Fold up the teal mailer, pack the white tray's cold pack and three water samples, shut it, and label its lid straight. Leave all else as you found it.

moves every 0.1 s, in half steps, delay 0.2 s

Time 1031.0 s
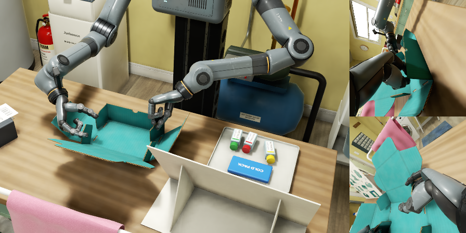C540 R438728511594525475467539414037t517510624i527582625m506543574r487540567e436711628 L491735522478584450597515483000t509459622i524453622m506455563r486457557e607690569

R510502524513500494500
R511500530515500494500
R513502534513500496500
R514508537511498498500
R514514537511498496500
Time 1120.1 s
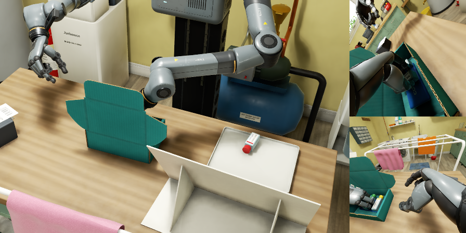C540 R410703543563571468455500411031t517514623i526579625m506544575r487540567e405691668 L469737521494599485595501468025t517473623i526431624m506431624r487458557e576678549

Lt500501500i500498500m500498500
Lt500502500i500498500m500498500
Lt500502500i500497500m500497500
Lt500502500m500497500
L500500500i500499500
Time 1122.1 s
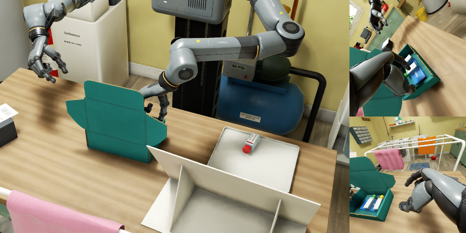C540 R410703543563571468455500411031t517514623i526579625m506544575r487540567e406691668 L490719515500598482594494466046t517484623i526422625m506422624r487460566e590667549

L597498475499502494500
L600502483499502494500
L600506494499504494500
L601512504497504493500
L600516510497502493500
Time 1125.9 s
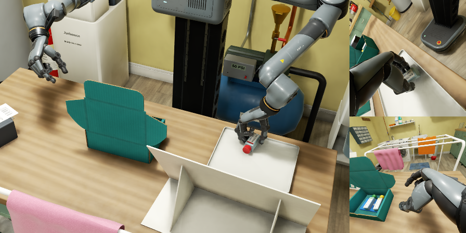C540 R410703543563571468455500411031t517514623i526579625m506544575r487540567e405691668 L571742517512596474584476451036t517478623i526426625m506425624r487460567e630649577

Lt500500501i500501500m500501500r500500502
Lt500494499i500504499m500503499r500500499
Lt501486497i500505499m500505499r500500497
Lt501488497
Lt501488497i500505499m500505499r500500497
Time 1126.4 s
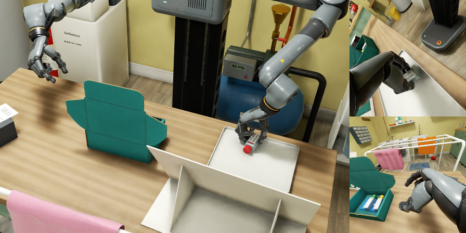C540 R410703543563571468455500411031t517514623i526579625m506544575r487540567e405691668 L571742517512596474584476451029t517474623i526429624m506429624r487460566e630649577

Lt501487497i499508499m500507498r500500497
hold
Lr500500497
hold
hold
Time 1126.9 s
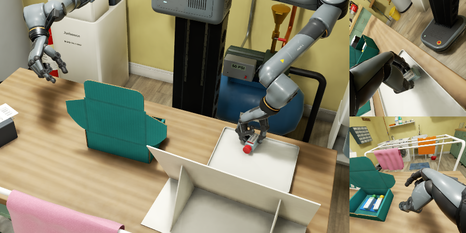C540 R410703543563571468455500411031t517514623i526579625m506544575r487540567e405691668 L571742517512596474584476451027t517472623i526430625m506429624r487460561e630649577

Lr500499498
hold
hold
Lt502486496r500499499
hold
L502502500
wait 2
L500474500
L500444500
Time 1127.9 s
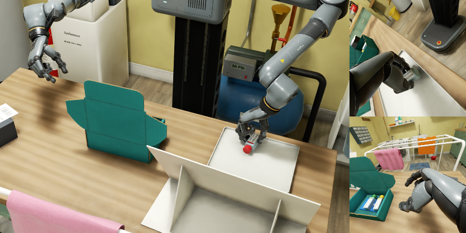C540 R410703544563571468455500411031t517514623i526579625m506544575r487540567e405691668 L571742517512596474584476451027t517472623i526430625m506429624r487458557e630649577

L500420498500498500500
L496412499500496500500
L478412497500494500500
L457422493502494500500
L431448487502494500500
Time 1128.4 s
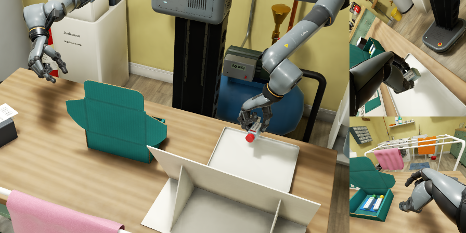C540 R410703543563571468455500411031t517514623i526579625m506544575r487540567e405691668 L571727517513596474585476452027t517472623i526430625m506429624r487458557e631640580

L409474484500494500500e477536454
L402490482500494500500e466542444
L399494484500494500500
L399496486500496500500
L401496484498496500500
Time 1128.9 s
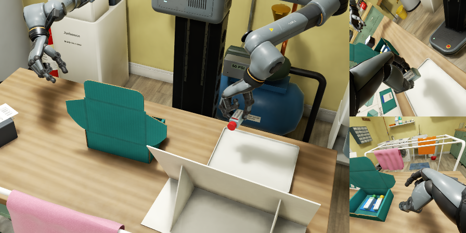C540 R410703543563571468455500411031t517514623i526579625m506544575r487540567e406691668 L552715513514596476587476457026t517472623i526430625m506429624r487458557e626645572

L403498487498494500500
L401500486500494502500
L400500490500494502500
L399502496
L400502502498496500500
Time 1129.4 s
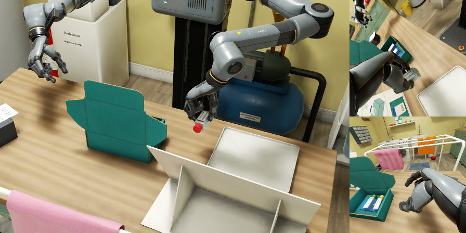C540 R410703543563571468455500411031t517514623i526579625m506544575r487540567e405691668 L525714509516596477589476461026t517472623i526430625m506429624r487458557e611657557

L401506509498494500500e426514468
L402508515498494502500e429512475
L402508517498496502500e427512478
L402508519500496502500e422510481
L408508518500494502500
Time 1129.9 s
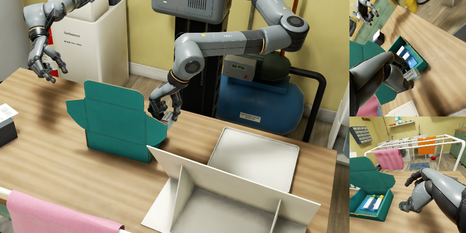C540 R410703543563571468455500411031t517514623i526579625m506544575r487540567e405691668 L498715510517596478591476466026t517472623i526430625m506429624r487458557e591662548

L446506512
L483502505
hold
hold
hold
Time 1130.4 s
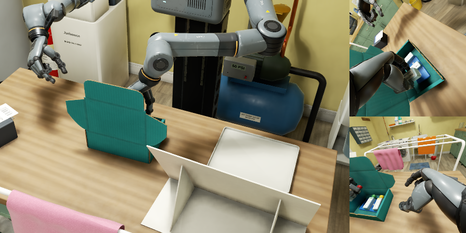C540 R409703543563571468455500411031t517514623i526579625m506544575r487540567e406691668 L480717514518596478592476469026t517472623i526430625m506429624r487458557e576664545

hold
L500528498
L502554498
L504566501
L502564500
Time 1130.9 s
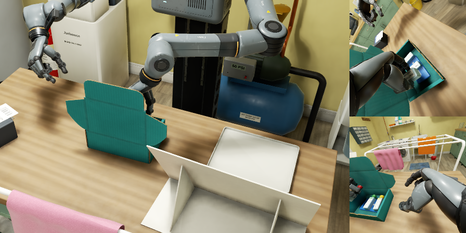C540 R410703544563571468455500411031t517514623i526579625m506544575r487540567e406691668 L480719514517596478592476469026t517472623i526430625m506429624r487458557e576665545

L500560500t502488497r500499500
L500550500
L500538502
L504532501t501490498i500506499m500504499
Lt500496499i500501499m500500501
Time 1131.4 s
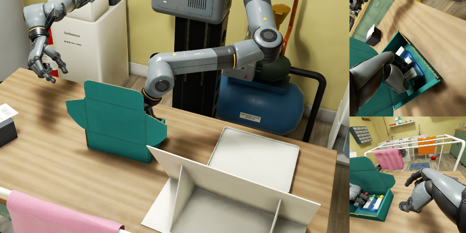C540 R410703543563571468455500411031t517514623i526579625m506544575r487540567e406691668 L480735514517596478592477469026t517472623i526430625m506430624r486457556e575673547

L506530499t499499499i500498500m500497501
Lt499499499i500497500m500495501
Lt499499499i500496500m500494501
Lt499500500i500495501m500493502
Li500495501m500492502
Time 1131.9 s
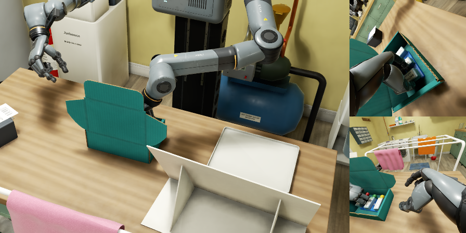C540 R410702544563571468455500411031t517514623i526579625m506544575r487540567e406691668 L479736514514596477593479469028t518476623i526431624m506433623r486457557e575674548

Li501494501m500491503
Li501494501m500490503
Lt501500500i501493500m500488503
Li501493500m500488503
Li501493500m500487503
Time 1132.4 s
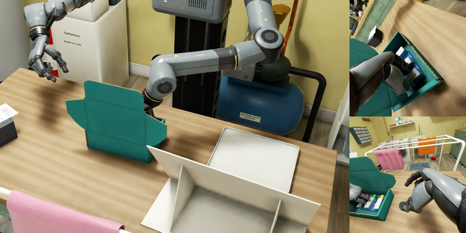C540 R410702544563571468455500411031t517514623i526579625m506544575r487540567e406691668 L480736514514596477593480469030t517476623i526429625m506431623r486457557e576674548

Li501493501m500487504
Li501493501m500486504
Lm500486503
L502530500502500490500m500486503
hold
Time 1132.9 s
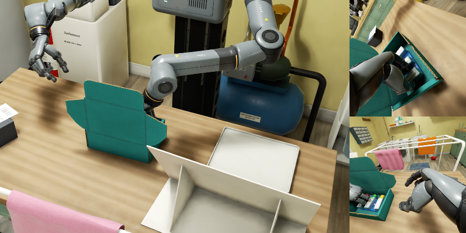C540 R410702544563571468455500411031t517514623i526579625m506544575r487540567e406691668 L480736514513596477593480469033t518476623i526425625m506428624r486457557e576674548

L502526502m500486503
L500504502
L500476500i500496500m500486502
L504440499i500502500m500490501
L514412498t499502500i500505499m500504499r500501502e516454488
L545422499t499503500m500511498r500501505
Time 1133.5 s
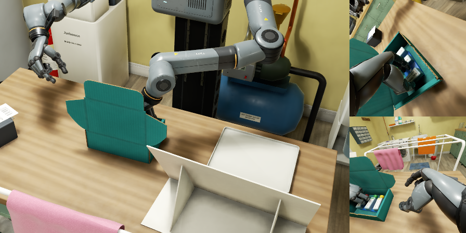C540 R410703543563571468454500411031t517514623i526579625m506544575r487540567e406691668 L480732514516596478592477469043t518476623i526421625m506415627r486457557e576673547

R508494499502500502500t500503500i500497500 L574442494m500512498r500501505
R534476489500500514500t500507500i499494500m500500499 L593462488i500502500r500501505
R564454480500498526500t500502500i500498500m500501500 L597472487i500501500r500501505
R578442478499498532500t500502500i500498500m500501500 L599474489502500500500r500501504
R578442480499500534500t500509499i499491499m500500498r500500498 L596472493r500501503
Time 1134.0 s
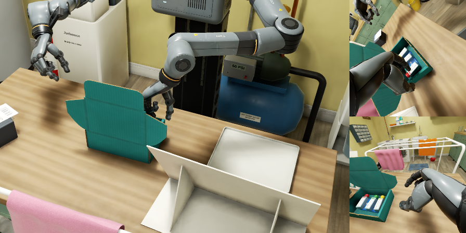C540 R414699542558575468455497411026t517517623i526575625m506544575r487540567e405691667 L497715512517596477592476469037t517479623i526426624m506426624r487459563e589663547

R576444480499500534500t500501500i500498500m500499500r500500501 L594468497
R575444475497500532500t500504500i500496500r500500501 L591466498e567462537
R571450463497500532500t501503500i500496500r500500501 L591462500e562456540
R567454450499498532500t501514497i499486496m500500498r500500497 L591460502e560454544
R564458441499498532500t500499500i500499500m500501500r500500499 L590460504t500501500
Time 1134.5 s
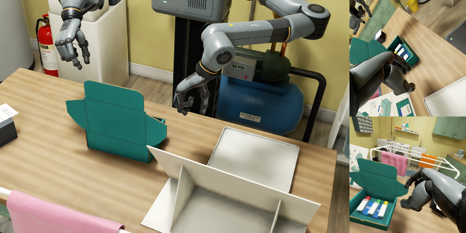C540 R434684536532589467458482411019t517522623i526570625m506543575r487540567e401685654 L522707511517596477592476469037t517479623i526426624m506426624r487460566e609656556

R563462437499498532500t499498501i500504501 L584462505
R563462437499498532500r500500502 L554476503
R557464436497498532500m500500501r500500501 L518492501
R532480426499500522500
R506502422498500512500
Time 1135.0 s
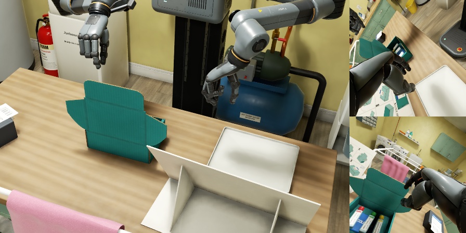C540 R451673519504594467467470411016t517524624i525568625m506544575r487540566e405677625 L541698512517596477592476469038t517480623i526426624m506426624r487460566e622644568

R493526444499500506500
R492542472
R495548493
R496546499
R498530500
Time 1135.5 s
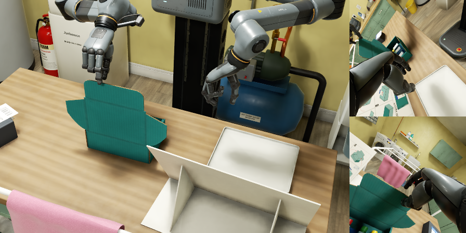C540 R452678505495594466470467411016t516524624i526569625m506544575r487540567e412674612 L541698511517596478592476469038t517480623i526426624m506426624r487460566e622644568

R500512500
hold
hold
hold
hold
Rt500507500i499496500
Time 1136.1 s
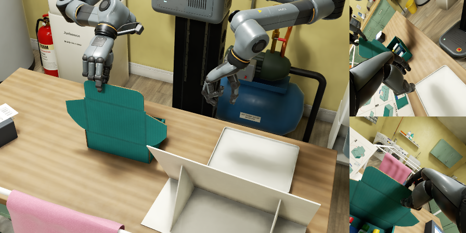C540 R452683505495594466470466411016t516524624i526569625m506544575r487540567e412677614 L541698511517596478592476469038t517480623i526426624m506426624r487460566e622644568

hold
Ri499495500
Rt500505500i499495500
Rt500505500i499495500
Rt500505500i499495500
Rt500505500i499495500
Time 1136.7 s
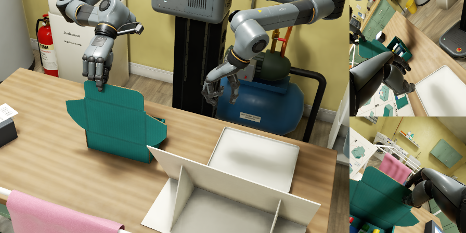C540 R452683505495594466470466411006t517531624i525563625m506544575r487540567e412677614 L541698511517596478592476469038t517480623i526426624m506426624r487460566e622644568

Rt500505500i499495500
Rt500505500i499494500
Rt500505500i499494500
Rt501503499i500497499
Rt501507497i499492496m500500498r500500498
